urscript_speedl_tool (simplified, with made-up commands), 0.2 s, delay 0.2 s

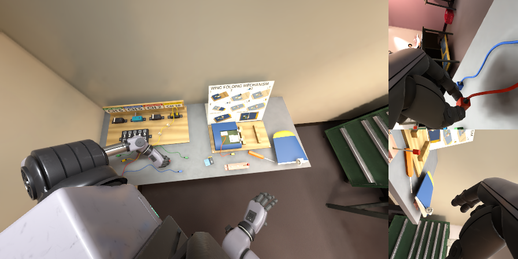R 317 668 -120, 86 51 -3, 14 -17 97, 96, tips 15 -12 123, 26 105 124, 5 106 125, -16 106 122, -40 102 103. L -161 823 112, 63 76 13, -31 9 95, 1, tips 15 -35 125, 21 -57 126, 5 -45 63, -12 -43 56, -28 -40 52. Base. Head 46 69. Camera 873, 0 93 36, 100 0 0

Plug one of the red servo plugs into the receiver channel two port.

right: speedl(in_tool([0.000, 0.000, 0.000, 0.00, 0.00, 0.00]), a=5)
right: rq_move(0)
right: set_thumb([0.000, 0.000, 0.000])
right: set_index([0.000, 0.000, 0.000])
right: set_middle([0.000, 0.000, 0.000])
right: set_ring([0.000, 0.000, 0.000])
right: set_little([0.000, 0.000, 0.000])
left: speedl(in_tool([0.036, 0.005, 0.043, 0.00, 0.00, 0.00]), a=5)
left: rq_move(255)
left: set_thumb([0.000, 0.000, 0.000])
left: set_index([0.000, 0.000, 0.000])
left: set_middle([0.000, 0.000, 0.000])
left: set_ring([0.000, 0.000, 0.000])
left: set_little([0.000, 0.000, 0.000])
set_base([0.000, 0.000, 0.00])
set_head([0.00, 0.00])
